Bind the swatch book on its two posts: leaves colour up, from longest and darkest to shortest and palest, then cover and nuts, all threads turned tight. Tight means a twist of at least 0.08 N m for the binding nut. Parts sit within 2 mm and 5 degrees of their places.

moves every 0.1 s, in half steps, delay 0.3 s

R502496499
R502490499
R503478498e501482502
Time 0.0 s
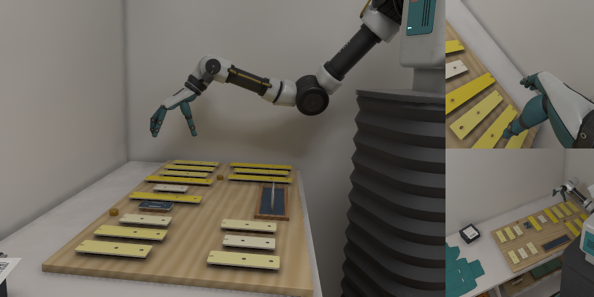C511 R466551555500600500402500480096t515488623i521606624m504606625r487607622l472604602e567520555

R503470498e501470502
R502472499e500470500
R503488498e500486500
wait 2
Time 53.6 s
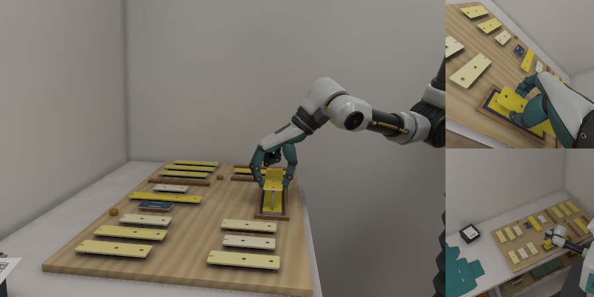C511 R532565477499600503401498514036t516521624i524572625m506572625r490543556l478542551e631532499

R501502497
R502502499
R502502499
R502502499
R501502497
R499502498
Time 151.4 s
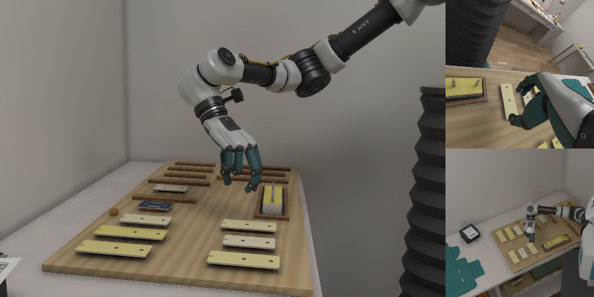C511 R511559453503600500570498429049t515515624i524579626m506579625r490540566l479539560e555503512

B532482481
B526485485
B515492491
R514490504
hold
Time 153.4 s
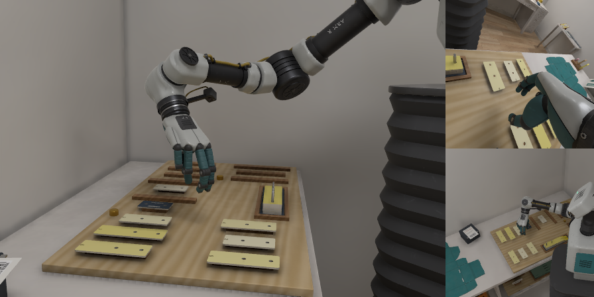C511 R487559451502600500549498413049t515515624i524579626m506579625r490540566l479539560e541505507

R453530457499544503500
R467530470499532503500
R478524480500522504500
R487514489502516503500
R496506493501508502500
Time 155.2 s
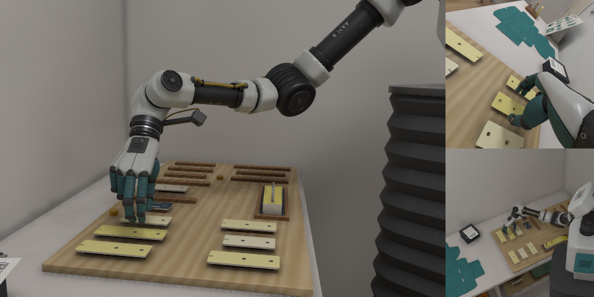C511 R466568433499600498486498401049t515515624i524579626m506579625r490540566l479539560e540513487

R502532499
R501534497
R502526499
R502516499
R503510501
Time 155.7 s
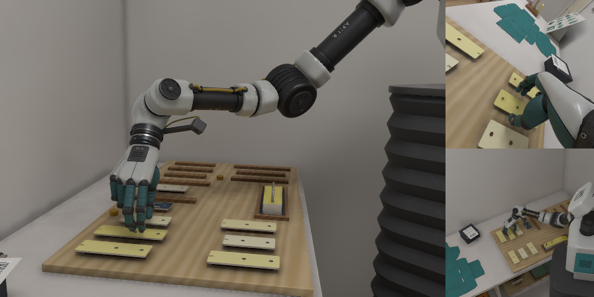C511 R466572433500600498486498401049t515515624i524579626m506579625r490540566l479539560e541513485

R503504501
R503500501
hold
hold
Rt500505500i500495500m500495500
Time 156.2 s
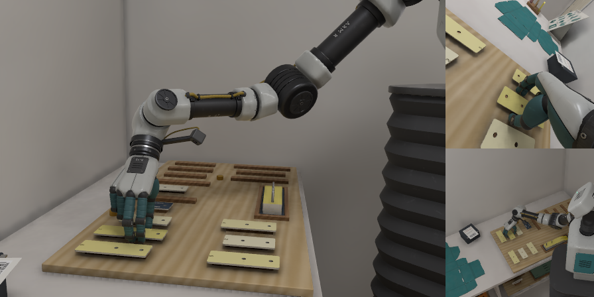C511 R465578433500600498486498401049t515515624i524579626m506579625r490540566l479539560e540513483

hold
Rt500505500i500495500m500495500
Rt500504500i500495500m500495500
Rt500499500i500494500m500495500
Rt500504499i500498499m500498499
Rt501515497i499495499m500495498r500500498l500500498
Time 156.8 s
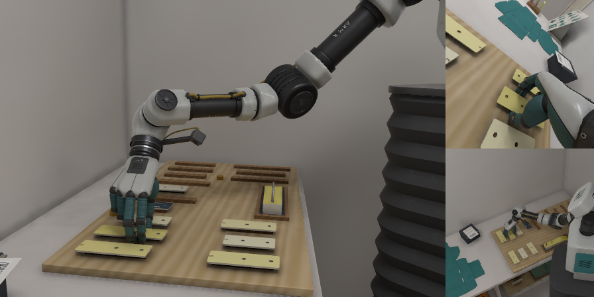C511 R465578433500600498486498401040t515519624i524574626m506575626r490540566l479539560e540513483

Rt502525494i499493498m500493497r500500497l501500497
Rt502524494i499490498m500490497
Rt502523494i499488497m499488496r500500497l501501497
R504492500r500500497
R505476502500504500500l501500498
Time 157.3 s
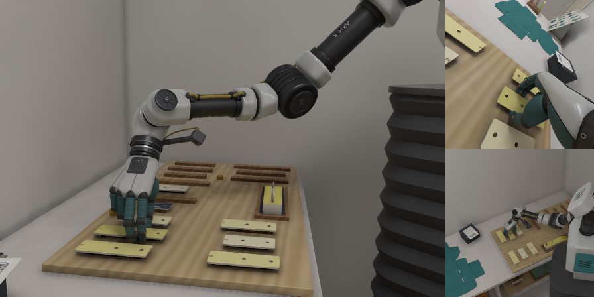C511 R465578433500600498486498401037t515521624i524573625m506573625r490540564l479539558e540513483

R510458506500508500500m500489497r500500497l500500498
R523448512500520500500
R537444521500532500500r500501497l500500498
R546448525500538500500
R548454528500540500500l500501498
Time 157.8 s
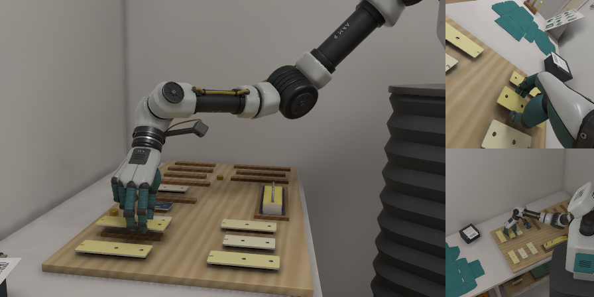C511 R466574434499600498483498401036t515521624i524572625m506572625r490540560l479540555e542514487

R551466529499542498500r499501498
R553476530499544498500
R556486531500544500500
R558492534500546500500r500502499l500501499
R560496537499548498500
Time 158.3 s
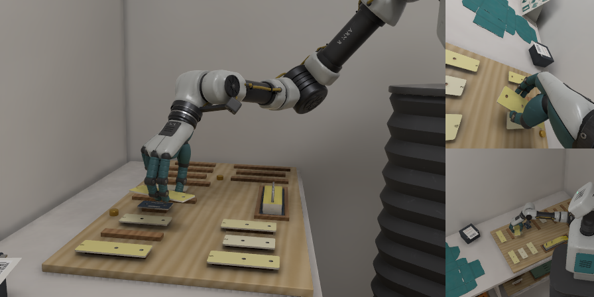C511 R479561442499600499446499416036t515521624i524572625m506572625r490541557l479541552e553514511

R563500543499550498500
R569500549500554500500
R576498554500558500500
R579498559500560500500
R575500561502558499500
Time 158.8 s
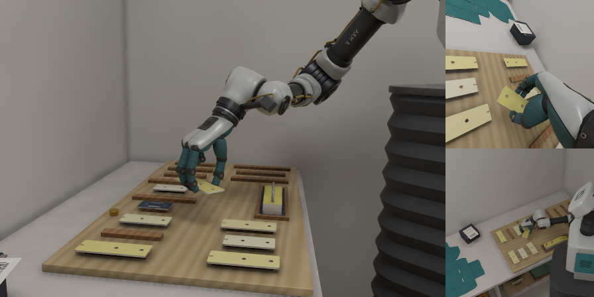C511 R493560451499600499418498443036t515521624i524572625m506572625r490543556l478542551e566509528

R569500558502552499500
R557500548502544499500
R542500538502534499500
R532502528502526499500
R520500516500516500500
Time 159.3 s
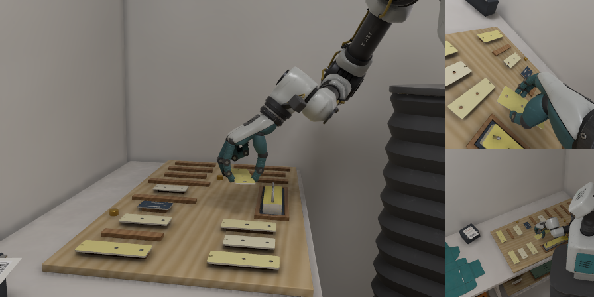C511 R515559469498600500400497496036t515521624i524572625m506572625r490543556l478542551e585507537

R511500508500508500500
R505498502502504499500
hold
hold
hold
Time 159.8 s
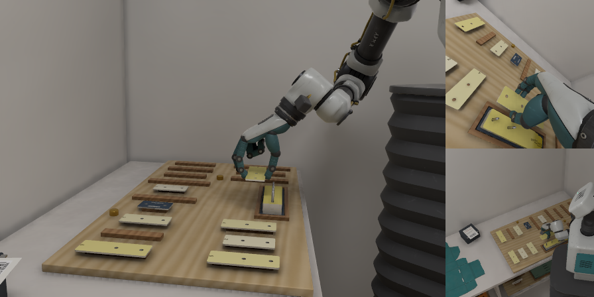C511 R522560475497600500401497514036t515521624i524572625m506572625r490543556l478542551e594507538

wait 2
R499500494
R499502494
hold
R500498496
hold
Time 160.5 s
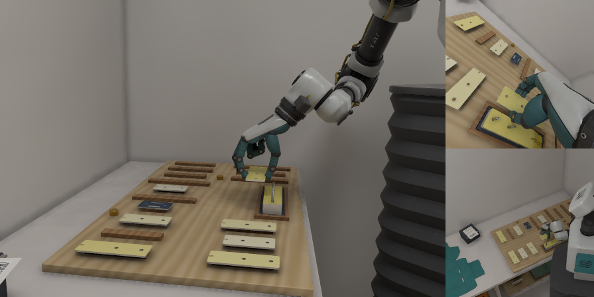C511 R522560475498600500401498515036t515521624i524572625m506572625r490543556l478542551e595508537

hold
R513500499
R533502502
R543504503502500499500
R541508500
R530510500
R516512500
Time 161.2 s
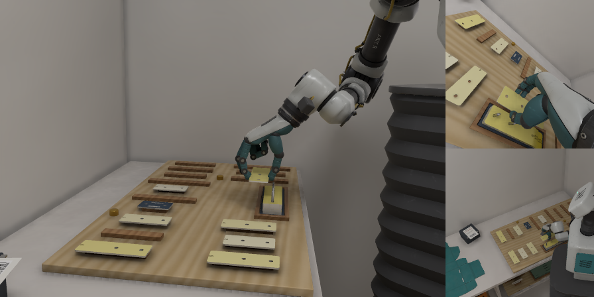C511 R524560475498600500401498514036t515521624i524572625m506572625r490543556l478542551e600509536

R506510499
R503508496
R500506496
R500504496
hold
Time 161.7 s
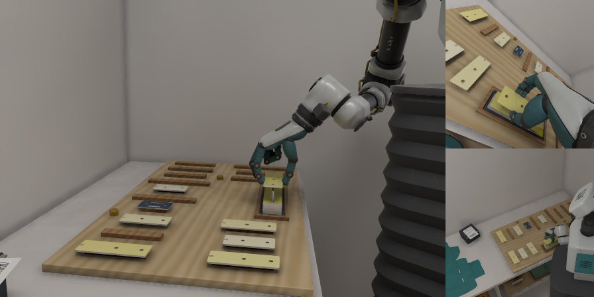C511 R532563477498600501401498514036t515521624i524572625m506572625r490543556l478542551e611511532

hold
hold
R501500497
R501502497
R501504497
R501504497
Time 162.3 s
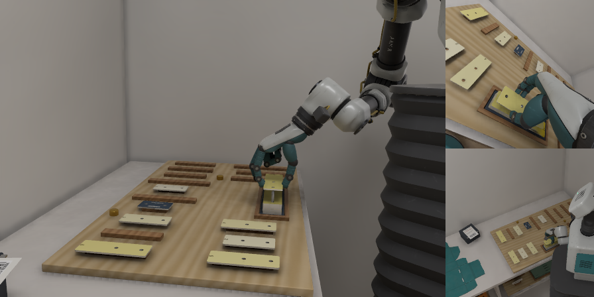C511 R532565476498600501401498514036t515521624i524572625m506572625r490543556l478542551e612511531

R500504496
R500502496
R501502497
R501504497
R501504497
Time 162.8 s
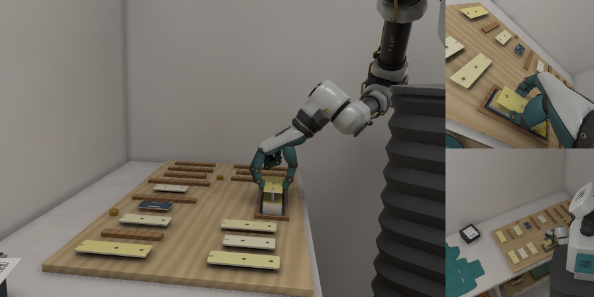C511 R532566476498600501401498514036t515521624i524572625m506572625r490543556l478542551e613512530

R501504497
R501504497
R500506496
R500508496
R501508497
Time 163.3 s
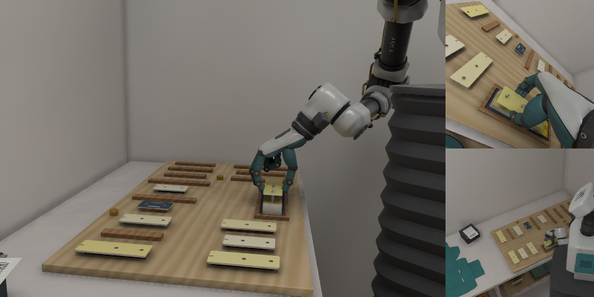C511 R532568477498600501401498514036t515521624i524572625m506572625r490543556l478542551e613512530

R501506497t501523495
R501506497
R501508497
R501508497
hold
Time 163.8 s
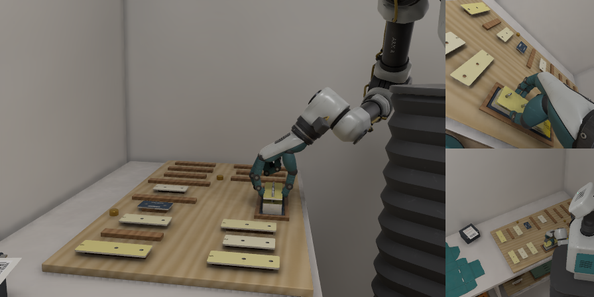C511 R532570476498600501401498514036t515521624i524572625m506572625r490543556l478542551e614513529

hold
Rt501521495i499490498m500490497
Rt500510498i500495499m500495499
Rt500499500i500501500m500501500
Rt500497500i500503500m500503500
Rt500496500i500504500m500504500
Rt500494500i500506500m500506500r500499502l500499501
Rt500496500i500503500m500504500r500498506l501498505
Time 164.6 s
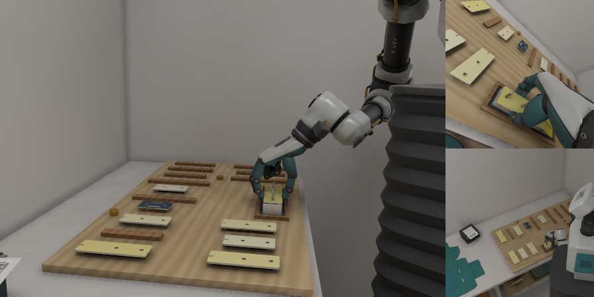C511 R532572476498600501401498515038t515520624i524573625m507573625r490543556l478542551e615514528

Rt500498500m500502500r500498504l500499504
Rr500497504l500499503
R499482498r500498504l501498503
R498458497t500501500l501498503
R489444481502490499500
